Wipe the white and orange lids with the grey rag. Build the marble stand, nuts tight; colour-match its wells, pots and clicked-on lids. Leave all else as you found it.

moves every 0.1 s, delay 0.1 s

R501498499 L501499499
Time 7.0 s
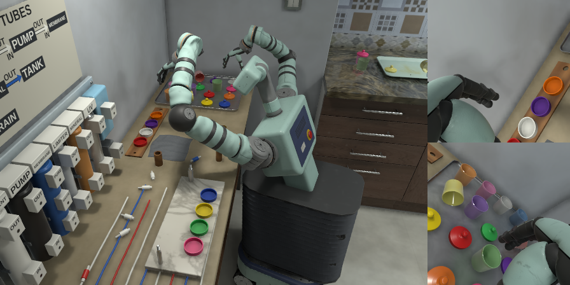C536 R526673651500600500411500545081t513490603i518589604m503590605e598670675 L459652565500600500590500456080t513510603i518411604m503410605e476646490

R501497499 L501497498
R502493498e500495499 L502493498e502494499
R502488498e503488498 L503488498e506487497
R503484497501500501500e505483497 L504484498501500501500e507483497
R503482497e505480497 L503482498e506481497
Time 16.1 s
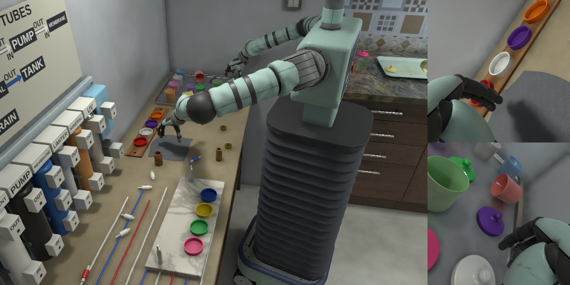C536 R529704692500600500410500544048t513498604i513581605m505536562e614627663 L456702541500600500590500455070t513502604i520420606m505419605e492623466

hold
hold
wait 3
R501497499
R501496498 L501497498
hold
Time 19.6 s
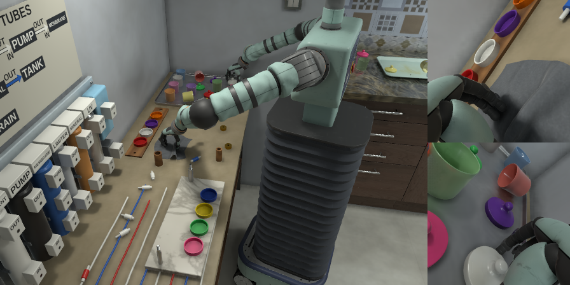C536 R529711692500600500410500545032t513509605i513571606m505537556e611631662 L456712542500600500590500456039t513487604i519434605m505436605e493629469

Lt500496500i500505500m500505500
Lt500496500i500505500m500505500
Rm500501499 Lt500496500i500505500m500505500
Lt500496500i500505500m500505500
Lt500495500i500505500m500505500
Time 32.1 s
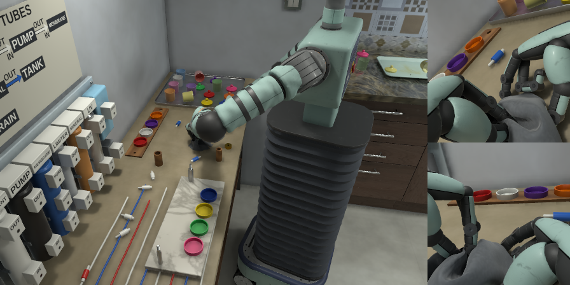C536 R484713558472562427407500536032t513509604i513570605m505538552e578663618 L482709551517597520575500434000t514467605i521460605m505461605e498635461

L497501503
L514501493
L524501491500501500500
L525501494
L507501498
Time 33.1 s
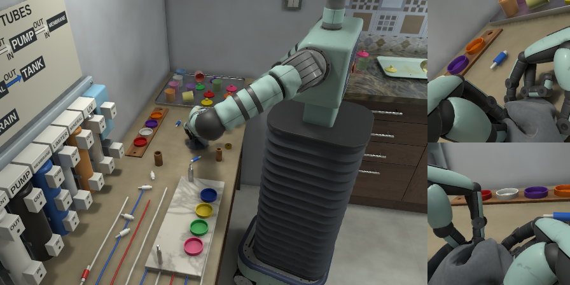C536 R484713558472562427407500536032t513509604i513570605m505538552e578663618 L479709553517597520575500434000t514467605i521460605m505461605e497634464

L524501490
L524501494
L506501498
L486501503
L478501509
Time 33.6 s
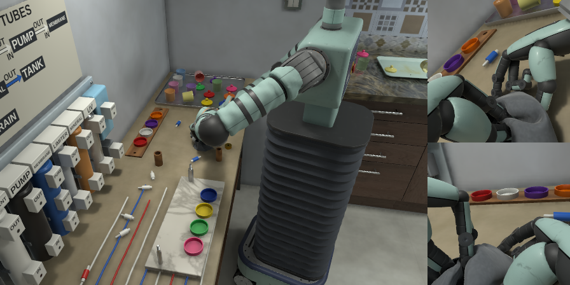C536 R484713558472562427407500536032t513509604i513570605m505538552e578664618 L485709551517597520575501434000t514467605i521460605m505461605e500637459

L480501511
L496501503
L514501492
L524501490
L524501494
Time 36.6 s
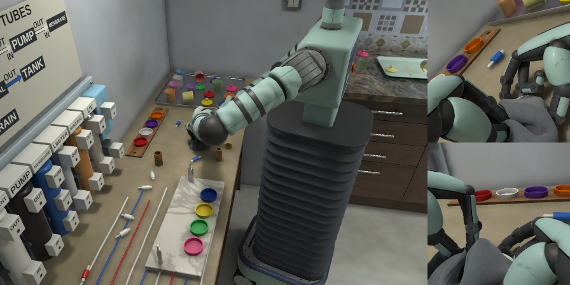C536 R484713558472562426407500536032t513509604i513570605m505538552e579664618 L482709552517597520575500434000t514467605i521460605m505461605e501638459

L485501503
L478501509
L481501512
L497501503
L514501491
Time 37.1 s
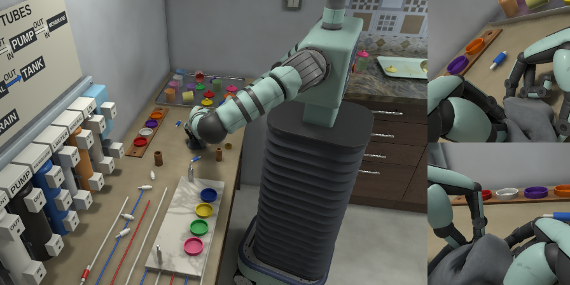C536 R484713558472562427407500536032t513509604i513570605m505538552e578663618 L478709554517596520575500434000t514467605i522460605m505461605e499637463

L524501489
L524501494
L506501499
L486500503
L477500509
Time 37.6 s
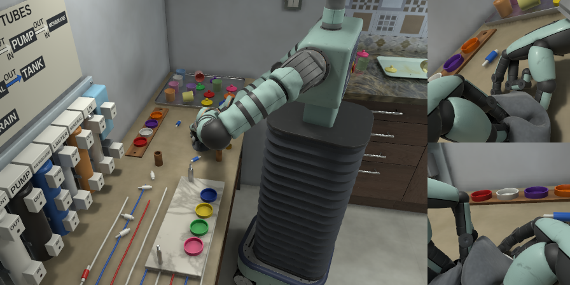C536 R484713558472562427407500536032t513509604i513570605m505538552e578664618 L485709551517597520575501434000t514467605i521460605m505461605e502640458

L480501512
L497501503
L514502491
L524501489
L524501494
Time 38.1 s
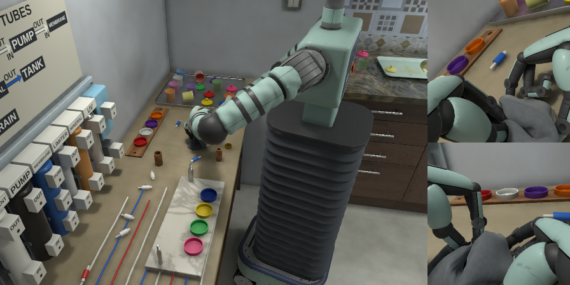C536 R484713558472562426407500536032t513509604i513570605m505538552e578664618 L480709552517597520575500434000t514467605i522460605m505461605e500638460

L506501499
L486501503
L478501509
L481501512
L497501503
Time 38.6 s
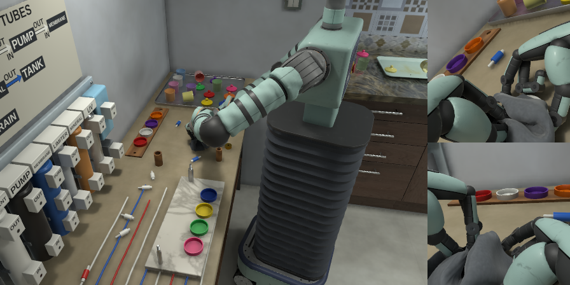C536 R484713558471562427407500536032t513509604i513570605m505538552e578663618 L480709553517596520575500434000t514467605i521460605m505461605e500638461

L514501491
L524501489
L524501494
L505501499
L486500503
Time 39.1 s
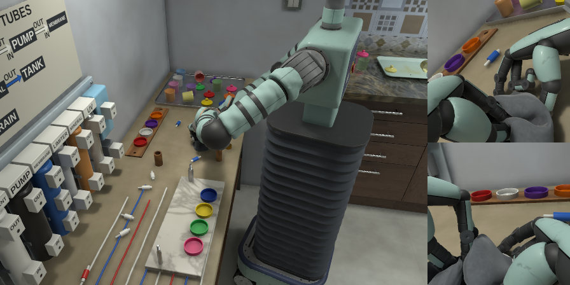C536 R484713558472562427407500536032t513509604i513570605m505538552e579664618 L486709551517597520575501434000t514467605i522460605m505461605e502641458

L478500509
L481501512
L497501503
L514501492
L524502490
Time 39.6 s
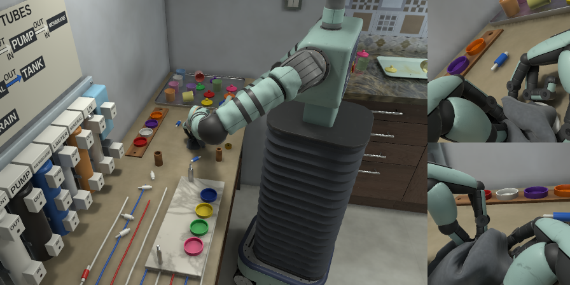C536 R484713558472562427407500536032t513509604i513570605m505538552e578664618 L478709554517596520575500434000t514467605i522460605m505461605e500638462

L524501494
L506501498
L487501502
L487500502
hold
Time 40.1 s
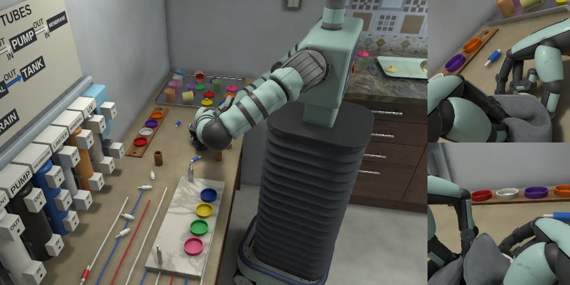C536 R484713558472562427407500536032t513509604i513570605m505538552e578664618 L483709551517597520575501434000t514467605i522460605m505461605e502640459

L500500500
hold
hold
hold
L501491501
L501481501
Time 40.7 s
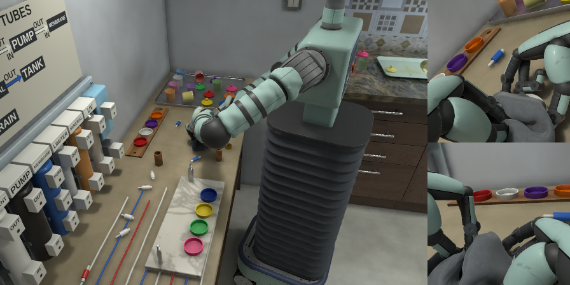C536 R484713558472562427407500536032t513509604i513570605m505538552e578664618 L482709551517597520575500434000t514467605i522460605m505461605e501639459

L501471500
L500464499499500500500
L495462496498500501500
L489465491498501502500
L479472483497501503500
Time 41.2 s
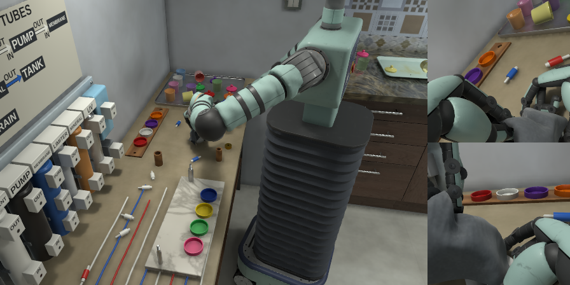C536 R484713558472562427407500536032t513509604i513570605m505538552e579664618 L480692550516597518575500434000t514467605i522460605m505461605e498630456

L471479477495502504500
L467486475494503505500
L468491475495502505500
L475494480496501504500
L483496487497501502500e498490500
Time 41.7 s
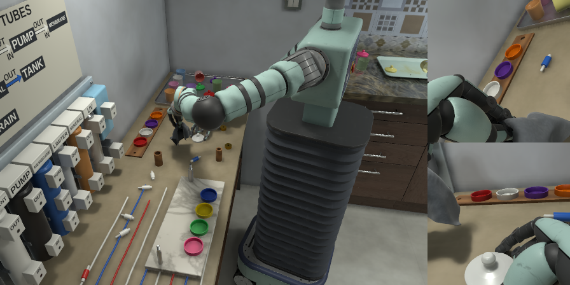C536 R484713558472562427407500536032t513509604i513570605m505538552e579664618 L463684537508599509572500431000t514467605i522460605m505461605e497617450

L492497495498501501500e498493501
L499498499e499498501
hold
hold
hold
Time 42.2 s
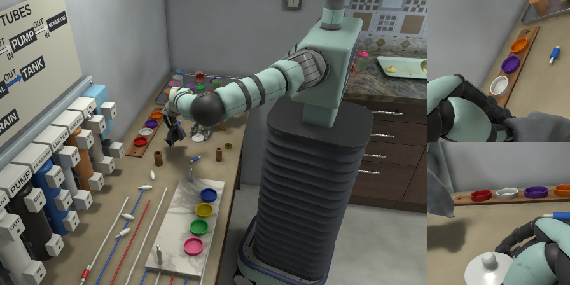C536 R484713558472562427407500536032t513509604i513570605m505538552e579664619 L460684535507599507572499430000t514467605i522460605m505461605e496614450

hold
hold
hold
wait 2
R501499500504500498500
R501498499510500496500
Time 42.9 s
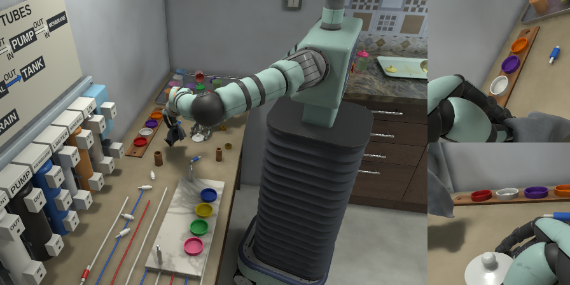C536 R484713558472562427407500536032t514509604i514570605m505538552e579664619 L460684534507599507572499430000t514467605i522460605m505461605e496614450

R500496498518500493500e483487501
R500495497525500490500e475483496
R500495496529500489500e470482488
R499496495532500488500
R499496495531500488500
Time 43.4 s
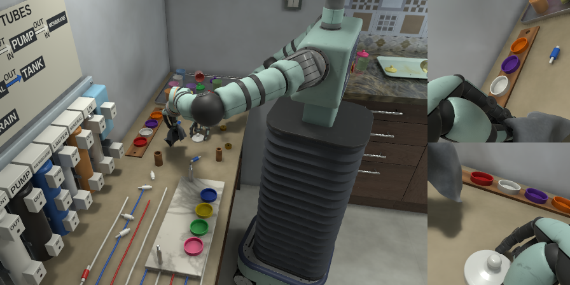C536 R484712558484590460407499536032t513509604i513570605m505538552e569657617 L460684535508599507572499430000t514467605i522460605m505461605e496614450

R500496496528500489500
R500497497521500491500
R501496498514500494500
R502490500507500498500
R504483505502501500500
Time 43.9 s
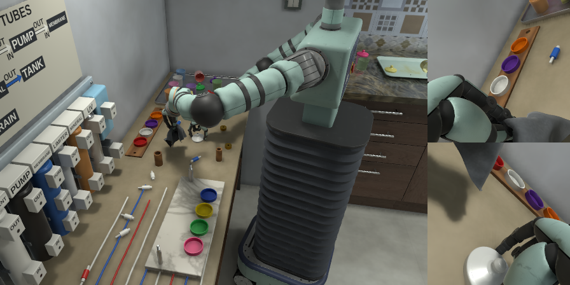C536 R484711557500600499407500536032t513509604i513570605m505538552e558652602 L460684534508599507572499430000t514467605i522460605m505461605e496614450

R511482517e504499520
R518485528500502500500e510501531
R523490537500503500500e517505536
R526495542500503499500e522506539
R527497544500503499500e526504539
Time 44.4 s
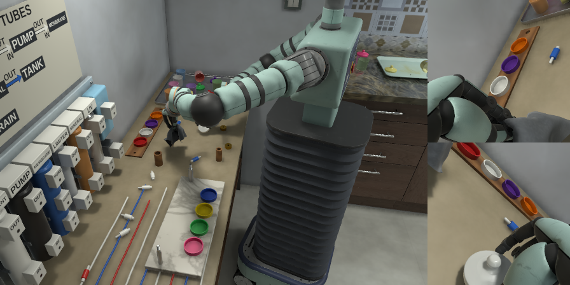C536 R492704571499600500408499539032t513509604i513570605m505538552e563653615 L460684535508599507572499430000t514467605i522460605m505461605e496614450

R527499545500503500500e528501537
R527502544500503500500e529498535
R526506540500503499500e528497530
R519511529
R510514517500501500500
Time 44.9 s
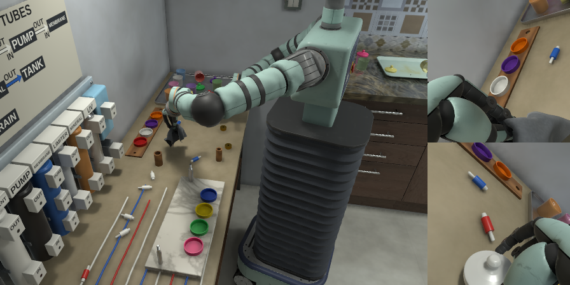C536 R504705592500600500410500543032t513509604i513570605m505538552e579653635 L460684535507599507572499430000t514467605i522460605m505461605e496614450

R505514507
R502512502
R501507500
R501501499501500500500
hold
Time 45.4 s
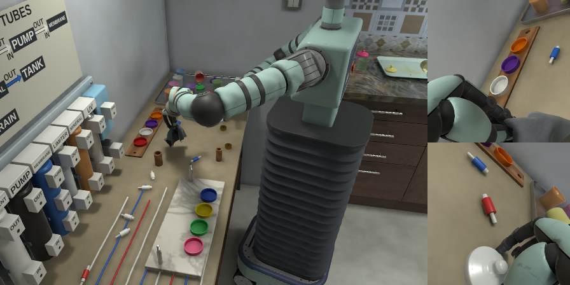C536 R507712597500600500410500544032t513509604i513570605m505538552e583654637 L460684535507599507572499430000t514467605i522460605m505461605e496614450

hold
Rt501512499i501488499
Rt500504500i500496500
Rt500499500i500501500
Rt500499500i500501500
Rt500498500i500501500
Rt500498500i500502500
Rt500495500i500505500m500500502
Rt500490500i500510500m500499505
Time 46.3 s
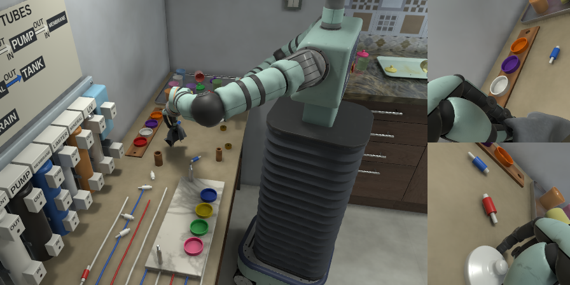C536 R507712596500600500410500544037t513506604i513574605m505538552e583654636 L460684535507599507572499430000t514467605i522460605m505461605e496614450

Rt500492500i500507500m500499507
Rt500495500i500503500m500499506
Rt500499500m500500505
Rt500501500
R501497501m500500502
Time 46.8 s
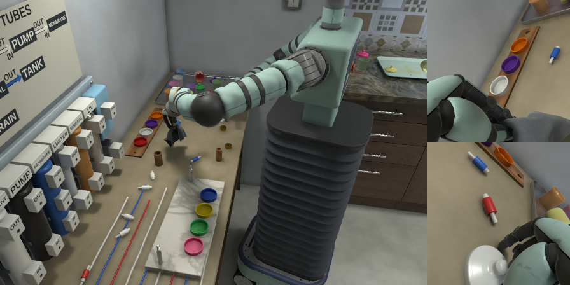C536 R507712596500600500410500544049t513497604i513581605m505536561e583654636 L460684535507599507572499430000t514467605i522460605m505461605e496614450

R501490501
R501482501m500500501
R503478506e500491510
R505478513
R508482525
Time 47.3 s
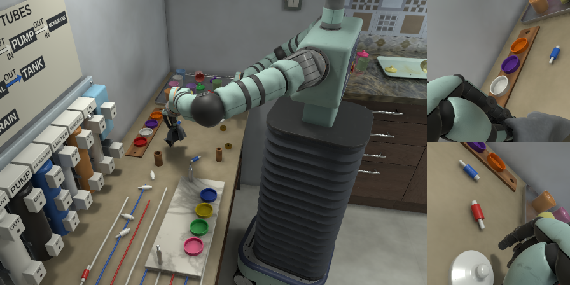C536 R507705598500600500410500544048t513498604i513581605m505536562e583652639 L460684534508599507572499430000t514467605i522460605m505461605e496614450

R511488536
R513493543
R513496546e523479525
R514497547
R514497547
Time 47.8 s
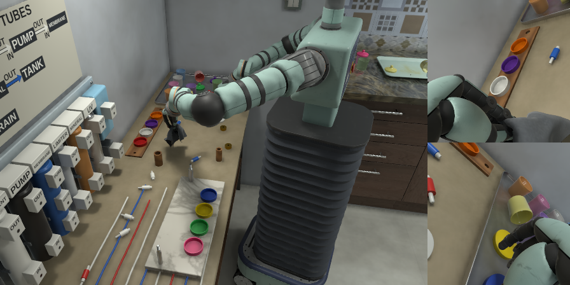C536 R513700620500600500410499544048t513498604i513581605m505536562e593643651 L460684535507599507572499430000t514467605i522460605m505461605e496614450

R513498546
R513498546
R513501544
R512505539
R508508527
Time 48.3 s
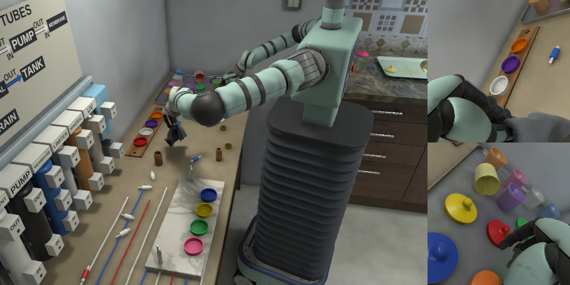C536 R520701645500600500410500544048t513498604i513581605m505536562e606633660 L460684535507599507572499430000t514467605i522460605m505461605e496614450

R505509514e502498501
R503506505
R501501501
hold
hold
hold
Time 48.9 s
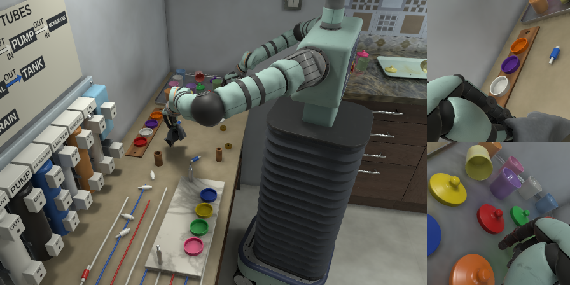C536 R522704651500600500410500544048t513498604i513581605m505536562e609632661 L460684535507599507572499430000t514467605i522460605m505461605e496614450

hold
R500498499
hold
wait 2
R502503500
R502508500
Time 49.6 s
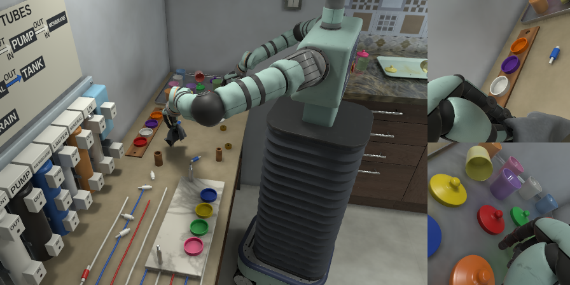C536 R521704651500600500410500544048t513498604i513581605m505536562e609632661 L460684535507599507572499430000t514467605i522460605m505461605e496614450

R501511500
R501512500
R501509499
R501506499
hold
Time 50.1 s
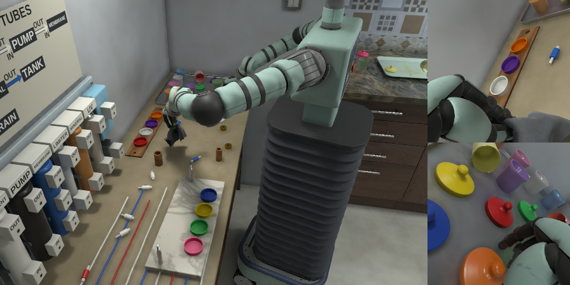C536 R522710651500600500410500544048t513498604i513581605m505536562e608635660 L460684535507599507572499430000t514467605i522460605m505461605e496614450

hold
hold
R501499500t500506500i500493500
Rt500512500i500488500
Rt500513500i500487500
Rt500503500i500498500
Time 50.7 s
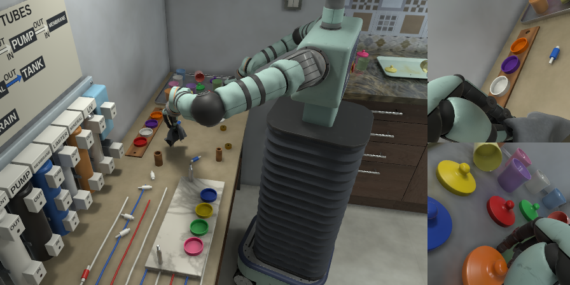C536 R522711651500600500410500544040t513503604i513575605m505536562e608636659 L460684535507599507572499430000t514467605i522460605m505461605e496614450

Rt500506500i500495500m500500498
Rt501511500i501489500m500500497
Rt501512500i501488500
Rt500515499i501485499m500500497
Rt500515499m500500497
hold
Rm500500497
hold
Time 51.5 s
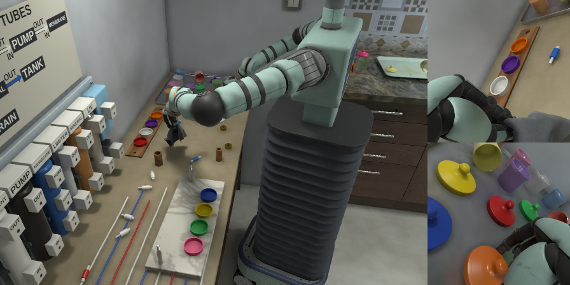C536 R522711651500600500410500544033t513508605i513571605m505536558e608636659 L460684535507599507572499430000t514467605i522460605m505461605e496614450

hold
R500489499m500500498 L506498499
R500478497 L510497499
R497473488 L508498499501500501500
R492473478500499500500m500501499 L504499499
R488479468
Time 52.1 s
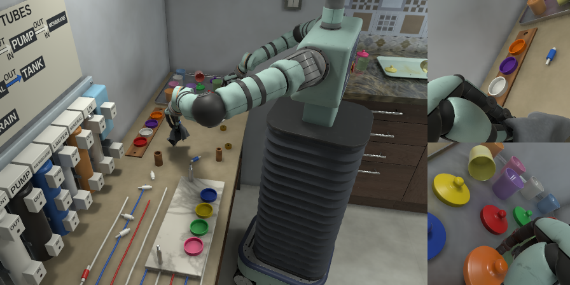C536 R521704649500600500410499544033t513508605i513570605m505537554e608633661 L462683535507600507572500430000t514467605i522460605m505461605e497614449

R485487460500499500500e477506494
R484493456
R483497453499499500500
R483499451499498500500
R483501451500498500500
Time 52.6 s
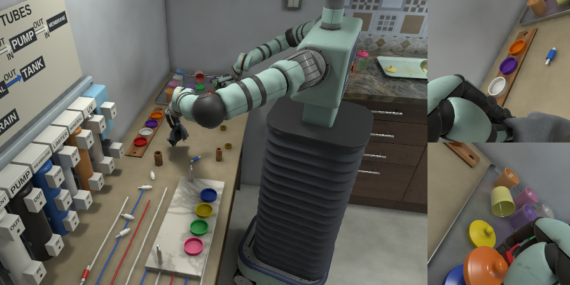C536 R513698630500600500410500543033t513508605i513570605m505537553e596638656 L462684535507599508572501430000t514467605i522460605m505461605e497614448

R483503451
R483503450500498500500e467515472
R483502450e468512470
R483502451e470512466 L501498500
R482502451500499501500e472510464
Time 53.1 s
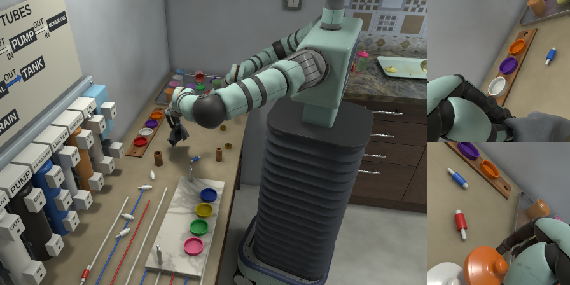C536 R502700599500600500408500540033t513508605i513570605m505537553e579647641 L462684534507599508572501430000t514467605i522460605m505461605e497614448

R483503451500498501500e473508462
R483503451e474505460
R483503451499498500500e475503458
R484505452e478500457
R485509456500499501500e481498458
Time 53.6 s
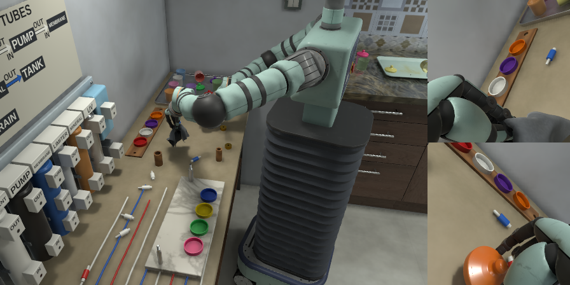C536 R492702572500600500407500537033t513508605i513570605m505537553e564651619 L462683534507599508572501430000t514467605i522460605m505461605e497614448

R489512469500499501500e488499467
R495515483e495501478
R499514494
R501512500499499501500
R502507502495499502500
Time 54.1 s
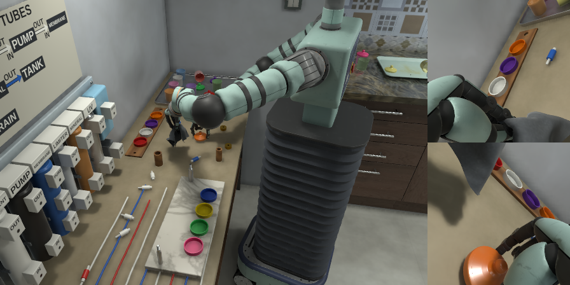C536 R486710557500600500407500536033t513508605i513570605m505537553e558651603 L462683534507599508572501430000t514467605i522460605m505461605e497614448

R502502502489500504500
R502500504482501507500
R503500505475500510500
R503501506470500512500e524511532
R503502506468500513500e527512527
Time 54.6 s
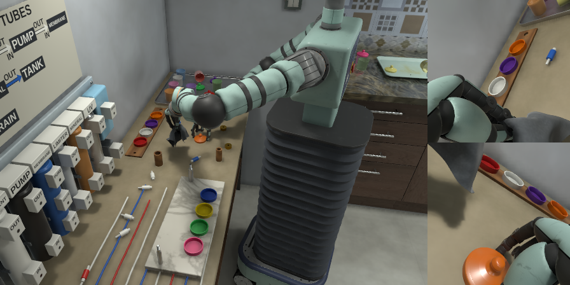C536 R486712557490596474407500536033t513508605i513570605m505537553e565655612 L462683534507599508572501430000t514467605i522460605m505461605e497614448

R503503505469500512500e528515517
R503504504472500511500e526517507
R503503503479500509500
R502503502486500506500
R502501501493500503500
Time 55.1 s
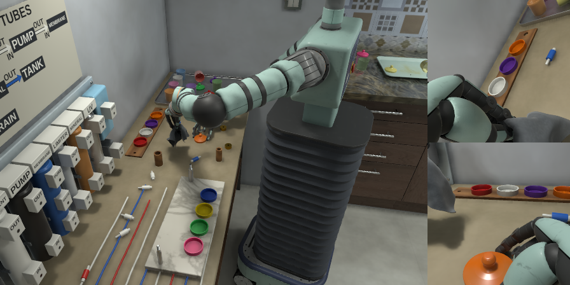C536 R487713558473567430407500536033t513508605i513570605m505537553e578662621 L462683534507599508572501430000t514467605i522460605m505461605e497614448

hold
R501500500
hold
L503499501
L508500505501499499500
L515500511502499498500
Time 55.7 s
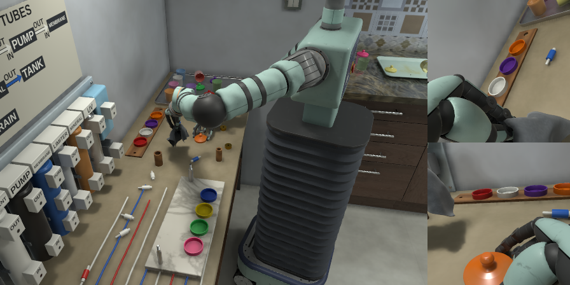C536 R487713558472562426407500536033t514508605i513570605m505537553e580664620 L463683534507599508572501430000t514467605i522460605m505461605e497614448

L524502518503499497500
L531504523504498495500
L533508524505498495500
L531511523505498496500
L526517518504498496500
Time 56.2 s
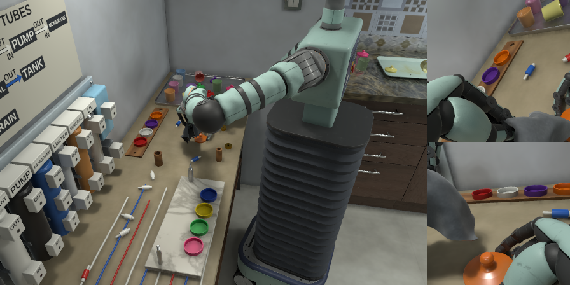C536 R487713558472562426407500536033t514508605i513570605m505537553e580664620 L476686544513598514574500433000t514467605i522460605m505461605e497622452

L519521513503499497500
L511523508
Rt500515498i501485498 L505525503501500500500
L502525501
L501524500e504513506
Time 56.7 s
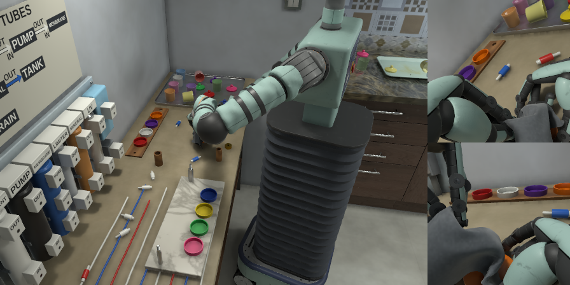C536 R487713558472562426407500536033t514508605i513570605m505537553e580664620 L484699551517597519575500434000t514467605i522460605m505461605e500634456

L501520500
R501500500 L501516500
L501508500
L501501500
hold
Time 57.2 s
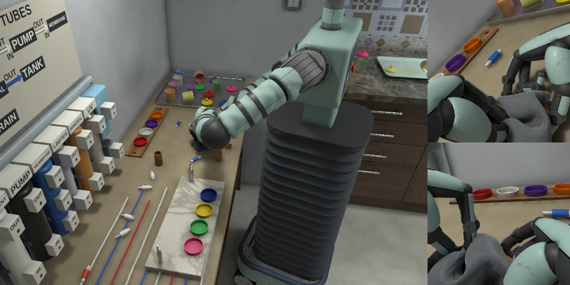C536 R487713558472562426407500536032t514508604i513570605m505537553e580664620 L484709551517597520575500434000t514467605i522460605m505461605e502640458

hold
hold
L496500504
L487501510
L491501508
L507502497
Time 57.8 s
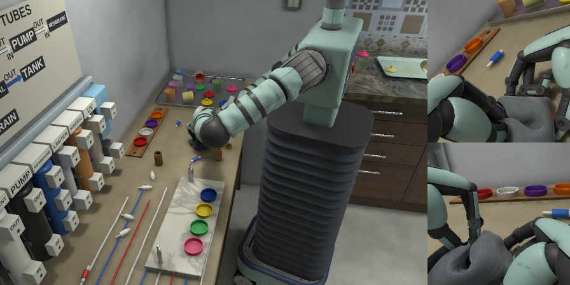C536 R487713558472562427407500536032t514509604i513570605m505537553e580664620 L481709553517597520575500434000t514467605i522460605m505461605e501639460

L520501491
L527501492
L517501497
L495501501
L481501507
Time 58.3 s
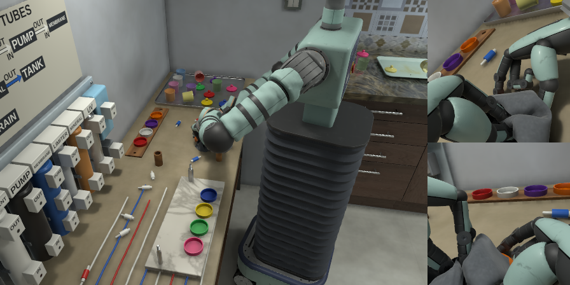C536 R487713558472562426407500536032t514509604i513570605m505537553e580664620 L488709550517597520575500434000t514467605i522460605m505461605e504642457

L478501512
hold
L506502497
L520501490
L527501491
